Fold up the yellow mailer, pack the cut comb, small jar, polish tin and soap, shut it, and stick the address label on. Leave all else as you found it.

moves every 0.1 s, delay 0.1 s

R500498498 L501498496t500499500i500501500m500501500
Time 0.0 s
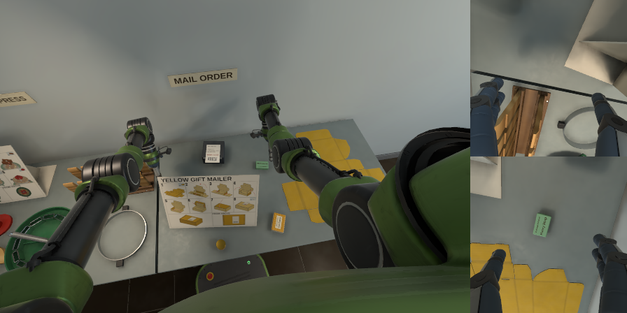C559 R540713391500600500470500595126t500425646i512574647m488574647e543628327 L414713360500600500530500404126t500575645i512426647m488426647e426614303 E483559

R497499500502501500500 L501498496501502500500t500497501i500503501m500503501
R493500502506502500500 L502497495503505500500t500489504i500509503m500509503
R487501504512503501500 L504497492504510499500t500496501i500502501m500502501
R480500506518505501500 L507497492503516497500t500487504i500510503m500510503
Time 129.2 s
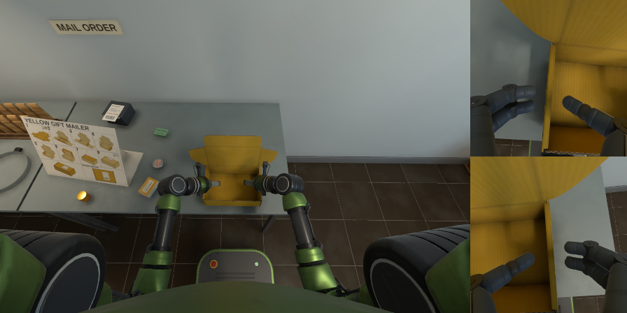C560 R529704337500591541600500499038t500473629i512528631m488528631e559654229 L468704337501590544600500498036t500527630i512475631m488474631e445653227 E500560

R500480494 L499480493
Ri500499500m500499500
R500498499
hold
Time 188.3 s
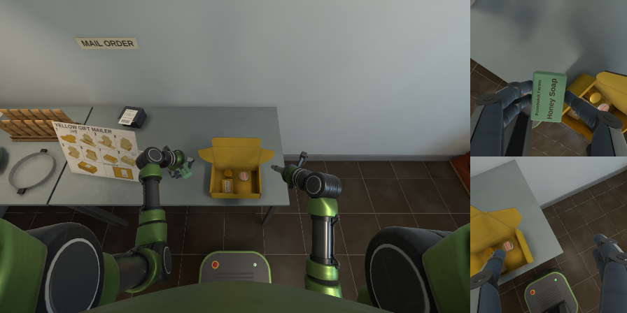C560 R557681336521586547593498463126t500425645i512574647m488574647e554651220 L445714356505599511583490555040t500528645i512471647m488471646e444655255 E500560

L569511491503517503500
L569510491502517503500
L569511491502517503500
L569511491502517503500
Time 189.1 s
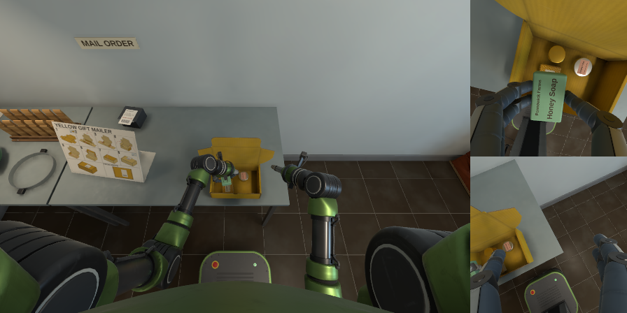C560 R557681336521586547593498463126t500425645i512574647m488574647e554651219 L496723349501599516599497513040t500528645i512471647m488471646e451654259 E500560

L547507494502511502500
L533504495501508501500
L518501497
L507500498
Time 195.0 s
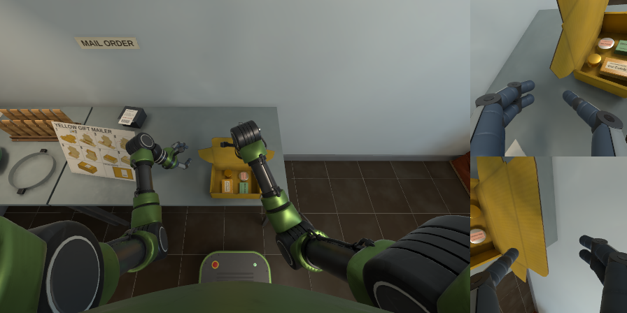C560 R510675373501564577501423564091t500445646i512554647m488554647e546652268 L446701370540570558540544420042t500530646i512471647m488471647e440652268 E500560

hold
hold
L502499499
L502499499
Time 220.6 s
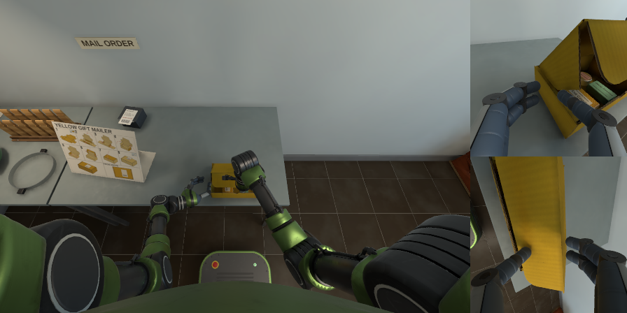C560 R510712346501587550501450587050t500467646i512533646m488533647e551654257 L465732349549540577584501446026t500522645i512480646m488479646e444655254 E500560

R501525499500500500500 L501511504
R501529498502500500500t500501500i500499500m500499500 L501509500
R501531497505500500500t500506499i500496500m500496500 L500506499
R501529496507500500500
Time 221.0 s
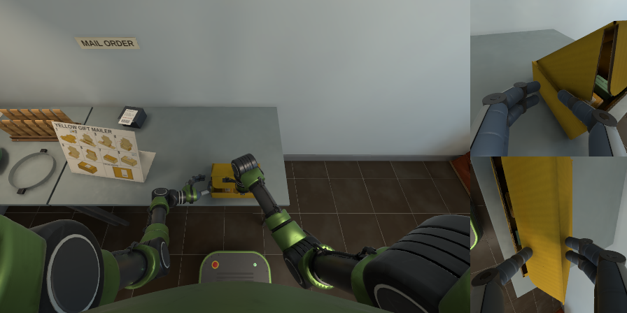C560 R510719345501587549501451587048t500467645i512532646m488533646e551654257 L465735351552543574582500443026t500522645i512480646m488479646e442654258 E500560

R501524495507500500500m500495499 L501505499500500501500
R500517495506500500500
R500509497504500500500m500497500 Lt500500501
Rt500503500i500498500
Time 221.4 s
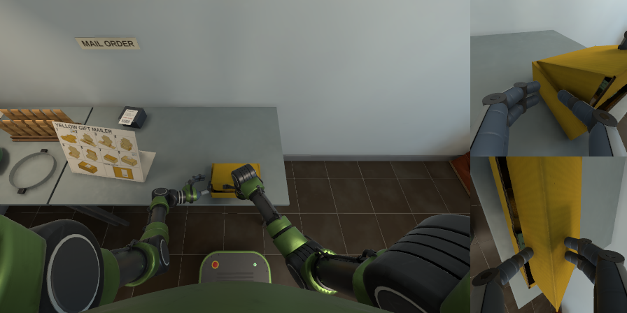C560 R510727345501583556501444583045t500469645i512531646m488530646e552655255 L465736352552543574582499443026t500522645i512480646m488479646e442654260 E500560

Rt500502500i500499500m500499500
Rt500501500m500499500
Rt500501500i500499500
R500501501i500499500m500499500
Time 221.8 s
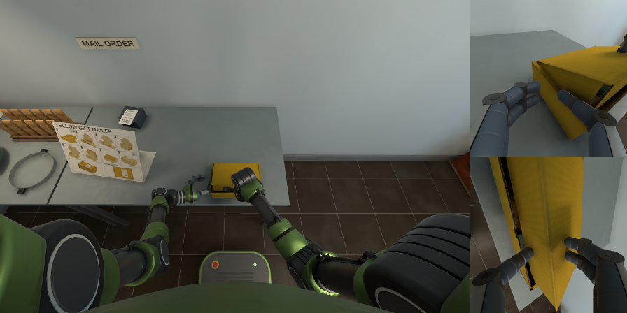C560 R510728344501582558501442582045t500469645i512531646m488531646e552655254 L465735352552543574582499443026t500522645i512480646m488479646e442654260 E500560

R500502498498500500500t500501500i500499500m500499500
R499504496496500500500t500499500i500501500m500501500
R498504494491500501500 Lt500501501
R497504494486500501500 L500503499
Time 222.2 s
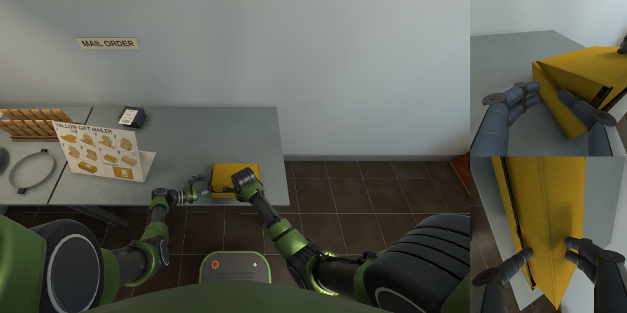C560 R510729343501583556501444583048t500468646i512533647m488533646e552655254 L465735352552543574582499443025t500522645i512480646m488479646e442654260 E500560

R495505494482500501500 L500499499
R493507494479500500500i500497500m500497500 L498492497
R492510495479500500500 L494484493
R491512495481500500500i500496500m500496500 L488477489
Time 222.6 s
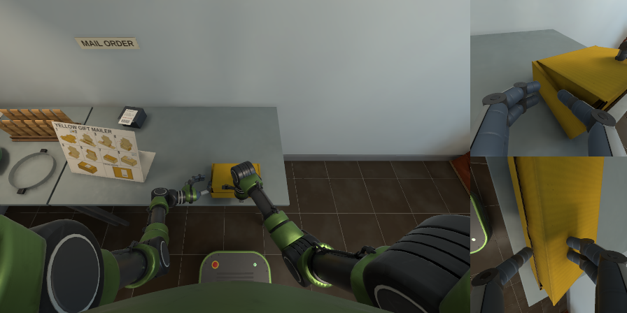C560 R508731340500592540502460592050t500467645i512534647m488534646e549654260 L465735351552544574582499443026t500522646i512480646m488479646e442654258 E500560

R492514495484500500500 L483475484t500500499
R493513496488500500500 L482478484
R496510498m500497500 L486484487
R498507499496499500500m500498499 L492491492
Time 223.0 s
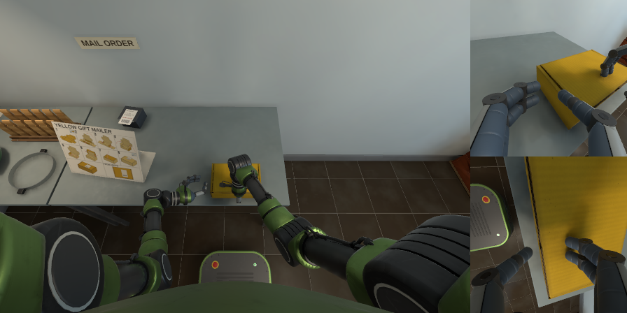C560 R506735338501598521502479598048t500467645i512532647m488532647e544651271 L460727346551544574582500443026t500522646i512480646m488479646e445655249 E500560

Ri500498499
hold
Ri500498500
hold
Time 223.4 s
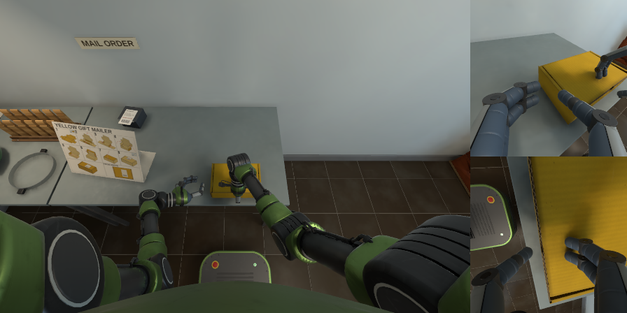C560 R505737339500598518501482598047t500467645i512532646m488531645e542650273 L458725345551544574582500443026t500523645i512480646m488479646e446655247 E500560

Rm500500501
R501500498500500500500 L499498498
R504493497502500500500i500498501 L496497496499499500500
R508484496506500500500m500500501 L493496493
R514471495511500501500i500500501 L492495491498498500500
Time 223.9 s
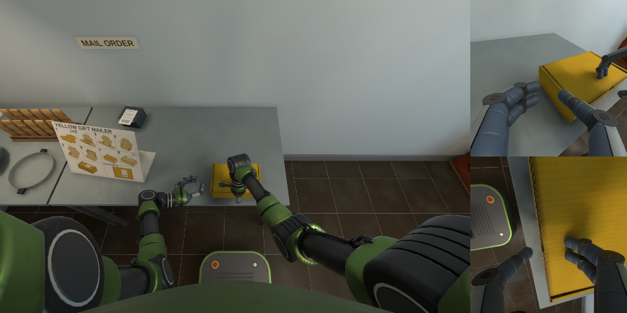C560 R506735338501598521501479598047t500467645i512530646m488531646e544651270 L457724344551544574582499443026t500523645i512480646m488479646e446655246 E500560

R519462497515500502500t500501500i500499500m500499500 L493495491
R523460504519500504500t500508498i500495499m500494499 L495496493
R525463515523501507500t500505500i500496500m500495500
R526472530526502511500t500503500i500497500m500497500
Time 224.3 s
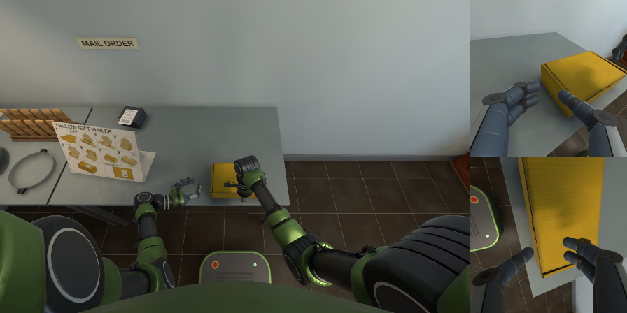C560 R513722340496591541503460591038t500472645i512527646m488527646e552655256 L454723342550545574583499444026t500523645i512480646m488479646e447655245 E500560

R527479543528502515500t500509498i500492498m500493498
R527484551529502517500t500501500i500499500m500499500
R527486553530503518500t500506499i500495499m500495499
R526487554530503519500t500498501i500501501m500501501
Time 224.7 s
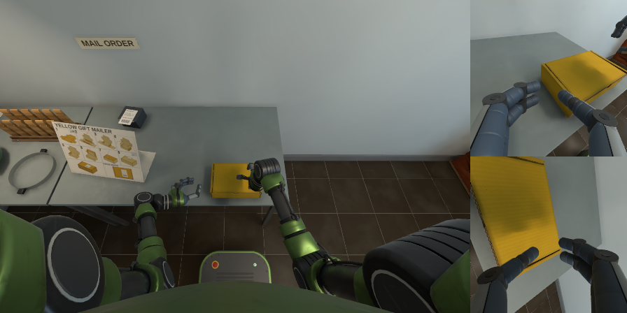C560 R521715357482571568516434573031t500476644i512524646m488524646e556655248 L454723342550545574583499444026t500523645i512480646m488479646e447655244 E500560

R526488553530503519500t500504500i500497500m500497500
R525489551529503517500t500499501i500500501m500501501
R522491545525503515500t500504500i500497500m500497500
R518493535520503512500t500498501i500501501m500500501
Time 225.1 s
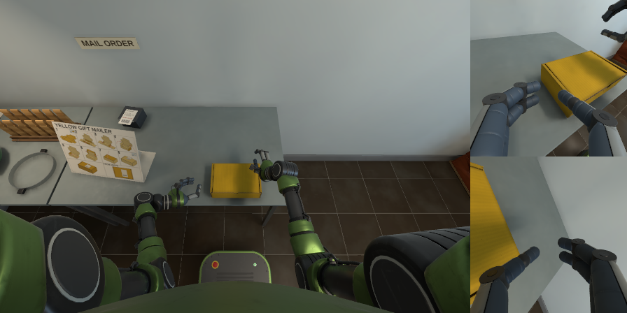C560 R529711375472539588534418547028t500478645i512522646m488523646e556655251 L454723342550545574583499444026t500523645i512480646m488479646e447655244 E500560

R512495524513502508500
R507497512507501504500
hold
hold
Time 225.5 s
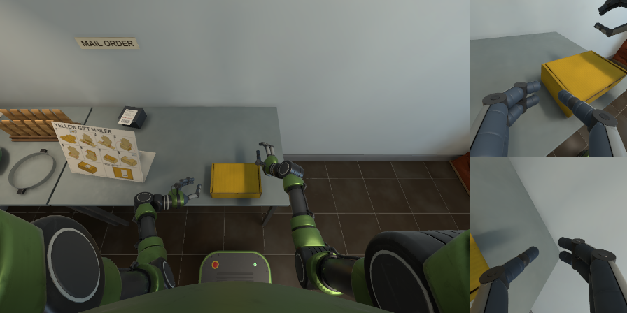C560 R533709382471527592540416537029t500476646i512523647m488523647e556655254 L454723342550545574583499444026t500523645i512480646m488479646e447655244 E500560

hold
hold
hold
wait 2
R499499499
